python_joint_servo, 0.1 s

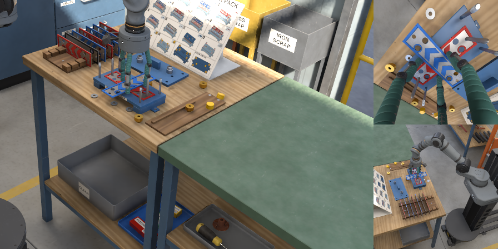R joints 41 -2 47 94 -12 45 -51, 496 -360 910, 0 0 -100, -1 100 0, 78. Torso joints 819. Base. Camera -554 -1477 1812, 64 52 -57, 68 -73 10
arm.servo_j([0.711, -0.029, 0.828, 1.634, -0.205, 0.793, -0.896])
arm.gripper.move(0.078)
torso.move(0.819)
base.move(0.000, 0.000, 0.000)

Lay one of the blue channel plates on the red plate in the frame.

arm.servo_j([0.708, -0.025, 0.800, 1.636, -0.213, 0.825, -0.880])
arm.gripper.move(0.068)
